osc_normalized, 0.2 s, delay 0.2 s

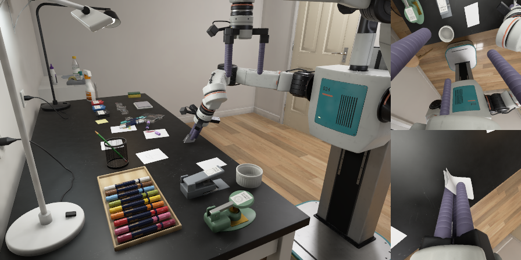R 609 -328 46, 17 -46 -87, 29 -82 49, 9. L 592 -40 373, 0 0 -100, 0 -100 0, 116. Camera 1068 628 488, -41 -84 -36, -90 44 0

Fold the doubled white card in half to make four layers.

[-0.006, 0.017, -0.025, -0.176, -0.059, -0.001, 0.65, 0.000, 0.000, 0.000, 0.000, 0.000, 0.000, -1.00]
